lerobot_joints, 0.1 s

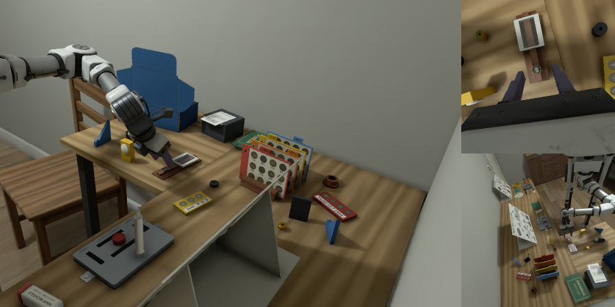R joints -51 87 96 128 126 98 -109, 702 -24 60, 43 28 -86, 54 -84 0, 53. Torso joints 618. Base. Camera 552 -963 606, 32 82 -48, 95 -31 9
{"j1.pos": -51.0, "j2.pos": 87.0, "j3.pos": 96.4, "j4.pos": 128.1, "j5.pos": 125.5, "j6.pos": 97.5, "j7.pos": -109.3, "grip.pos": 48, "t1.pos": 617.7, "forward.pos": 0.0, "left.pos": 0.0, "turn_left.pos": 0.0}

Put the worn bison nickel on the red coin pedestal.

{"j1.pos": -52.0, "j2.pos": 86.0, "j3.pos": 98.8, "j4.pos": 127.4, "j5.pos": 127.8, "j6.pos": 95.6, "j7.pos": -108.7, "grip.pos": 30, "t1.pos": 617.7, "forward.pos": 0.0, "left.pos": 0.0, "turn_left.pos": 0.0}
